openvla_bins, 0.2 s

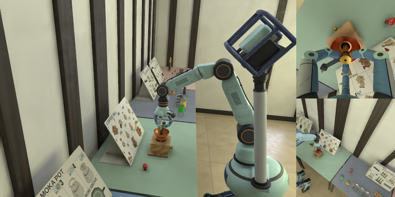R 84 181 1444, -3 94 35, -98 4 -19, 31, tips 0 -24 132, 20 12 133, -21 12 132. Base. Camera 855, 3 -93 -36

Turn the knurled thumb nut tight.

128 128 128 131 48 98 56 128 128 128 128 128 128 128 128 128 128 128 128
